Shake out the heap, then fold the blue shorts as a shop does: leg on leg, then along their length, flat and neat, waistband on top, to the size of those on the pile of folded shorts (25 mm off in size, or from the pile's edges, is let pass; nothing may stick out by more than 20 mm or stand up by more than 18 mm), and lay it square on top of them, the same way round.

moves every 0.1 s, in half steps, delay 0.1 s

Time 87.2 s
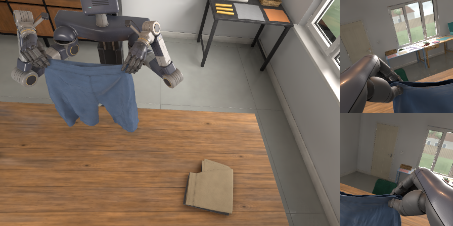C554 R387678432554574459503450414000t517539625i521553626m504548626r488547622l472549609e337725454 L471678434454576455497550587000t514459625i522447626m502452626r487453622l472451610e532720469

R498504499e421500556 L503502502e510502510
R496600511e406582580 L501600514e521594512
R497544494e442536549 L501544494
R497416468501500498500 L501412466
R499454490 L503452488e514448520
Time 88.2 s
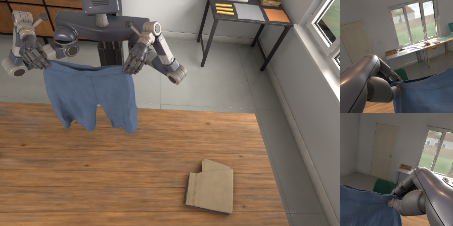C554 R386676429554574459503450414000t517539625i521553626m504548625r488547622l472549609e321723466 L472676432454576454497550587000t514459625i522447626m502452626r487453622l472451610e537718475

R499522522 L499522522
hold
R500500504
hold
hold
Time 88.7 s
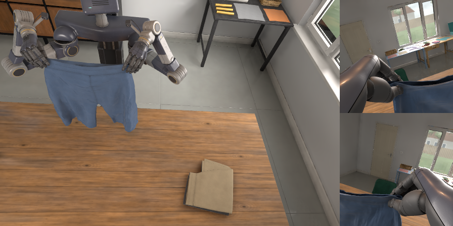C554 R386679432554574459503450413000t517539625i521553626m504548625r488547622l472549609e321723467 L472678435454576455497550587000t514459625i522447626m502452626r487453622l472451610e537718475

hold
hold
hold
hold
hold
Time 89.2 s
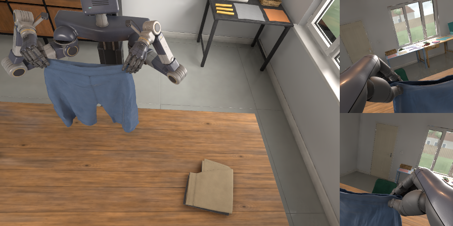C554 R386679432554574459503450413000t517539625i521553626m504548625r488547622l472549609e321723467 L472679435454576455497550587000t514459625i522447626m502452626r487453622l472451610e537718475

hold
hold
hold
hold
hold
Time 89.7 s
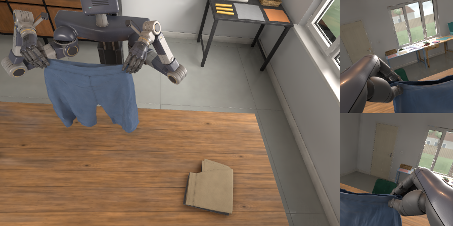C554 R386679432554574459503450413000t517539625i521553626m504548625r488547622l472549609e321723467 L472679435454576455497550587000t514459625i522447626m502452626r487453622l472451610e537718475

hold
hold
hold
hold
hold
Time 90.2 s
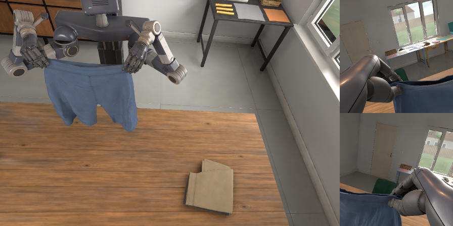C554 R386679432554574459503450413000t517539625i521553626m504548625r488547622l472549609e321723467 L472679435454576455497550587000t514459625i522447626m502452626r487453622l472451610e537718475

hold
hold
hold
hold
hold
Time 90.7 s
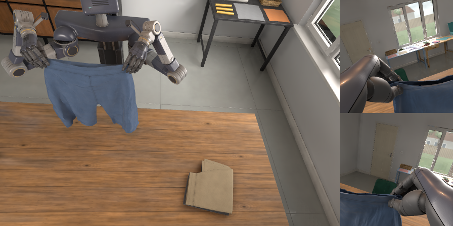C554 R386679432554574459503450413000t517539625i521553626m504548625r488547622l472549609e321723467 L472679435454576455497550587000t514459625i522447626m502452626r487453622l472451610e537718475

hold
hold
hold
hold
hold
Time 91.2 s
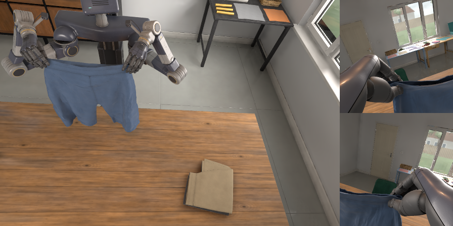C554 R386679432554574459503450413000t517539625i521553626m504548625r488547622l472549609e321723467 L472679435454576455497550587000t514459625i522447626m502452626r487453622l472451610e537718475

hold
hold
hold
hold
hold
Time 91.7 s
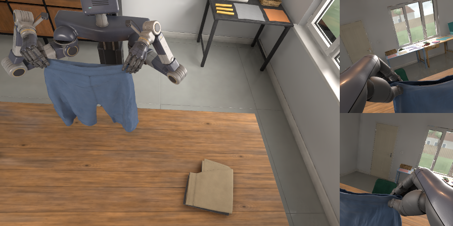C554 R386679432554574459503450413000t517539625i521553626m504548625r488547622l472549609e321723467 L472679435454576455497550587000t514459625i522447626m502452626r487453622l472451610e537718475

hold
hold
hold
hold
hold
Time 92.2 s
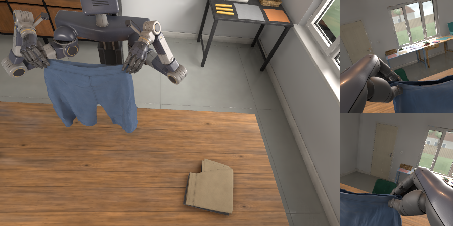C554 R386679432554574459503450413000t517539625i521553626m504548625r488547622l472549609e321723467 L472679435454576455497550587000t514459625i522447626m502452626r487453622l472451610e537718475

hold
hold
hold
hold
hold
hold
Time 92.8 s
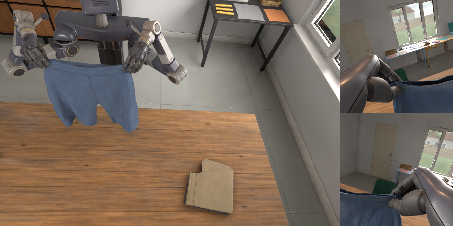C554 R386679432554574459503450413000t517539625i521553626m504548625r488547622l472549609e321723467 L472679435454576455497550587000t514459625i522447626m502452626r487453622l472451610e537718475

hold
hold
hold
hold
hold
hold
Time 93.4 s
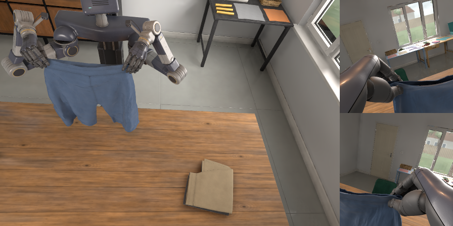C554 R386679432554574459503450413000t517539625i521553626m504548625r488547622l472549609e321723467 L472679435454576455497550587000t514459625i522447626m502452626r487453622l472451610e537718475

hold
hold
hold
hold
hold
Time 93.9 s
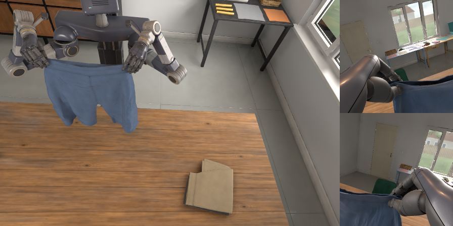C554 R386679432554574459503450413000t517539625i521553626m504548625r488547622l472549609e321723467 L472679435454576455497550587000t514459625i522447626m502452626r487453622l472451610e537718475

hold
hold
hold
hold
hold
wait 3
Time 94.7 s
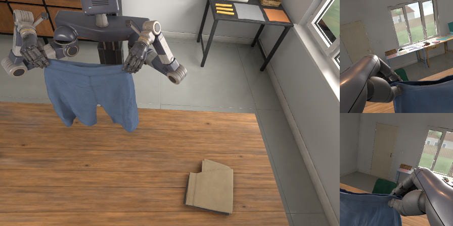C554 R386679432554574459503450413000t517539625i521553626m504548625r488547622l472549609e321723467 L472679435454576455497550587000t514459625i522447626m502452626r487453622l472451610e537718475

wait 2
B499500500
B493500500
L501498505 B482500500
B470500500
R499494518498500499500 B459500500
B450500500
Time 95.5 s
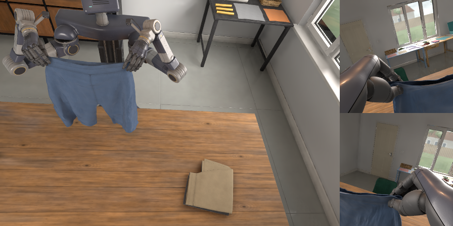C554 R386679438554574459503450413000t517539625i521553626m504548625r488547622l472549609e320722474 L472679441454577455497549587000t514459625i522447626m502452626r487453622l472451610e537718483

B444500500
B439500500
B437500501
B436500501
B438499500
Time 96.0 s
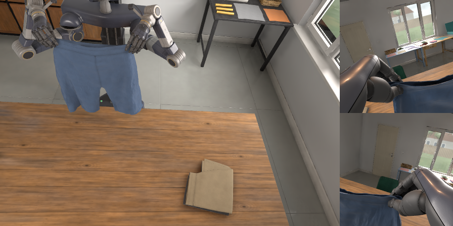C554 R385679471554573459503450413000t517539625i521553626m504548625r488547622l472549609e319723505 L471679474454576455497550587000t514459625i522447626m502452626r487453622l472451610e536718514

B443499500
B450500500
B458500500
B467500500
B479500500
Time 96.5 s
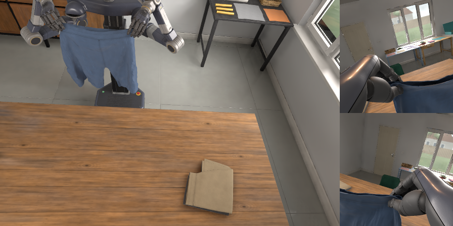C554 R384679501554573459503450414000t517539625i521553626m504548625r488547622l472549609e318723534 L469678504454576454497550587000t514459625i522447626m502452626r487453622l472451610e535718544

R499500497 B490500500
hold
hold
hold
hold
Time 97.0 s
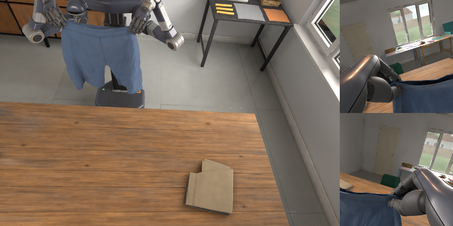C554 R384679506554573459503450413000t517539625i521553626m504548625r488547622l472549609e318723540 L469679509454576455497550587000t514459625i522447626m502452626r487453622l472451610e535718549

hold
R499496506500500500500 L500498507
hold
hold
hold
